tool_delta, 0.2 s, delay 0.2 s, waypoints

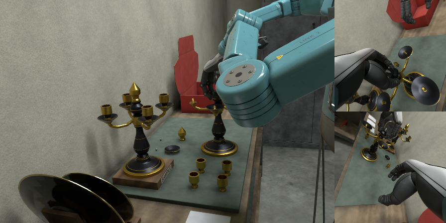R 205 226 1068, 0 100 0, -76 0 -65, 60, tips 15 9 124, 21 84 125, 4 84 125. L 134 218 823, 0 100 0, 65 0 -76, 29, tips 16 -24 124, 22 -69 126, 4 -66 125. Camera 408, -2 30 95, 100 8 0

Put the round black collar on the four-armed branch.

R508592536500500501501t500499500i500501500m500500500 L452512482500500501518t499508500i500491500m500489501
